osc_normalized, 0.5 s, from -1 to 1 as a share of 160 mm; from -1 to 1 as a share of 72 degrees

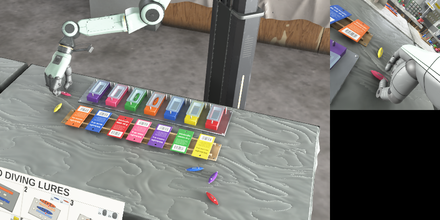R 663 -48 13, 4 4 -100, 76 65 5, 15, tips 22 32 129, 23 81 131, 8 52 90, -14 49 80. Base. Camera 875 1496 1113, -32 -72 -62, -92 39 2

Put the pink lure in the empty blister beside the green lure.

[0.004, -0.001, -0.076, 0.000, 0.000, 0.000, 0.73, 0.000, 0.000, 0.000, 0.000, 0.000, 0.000, 0.000, 0.000, 0.000, 0.000, 0.000, 0.000, 0.000, 0.000, 0.000]
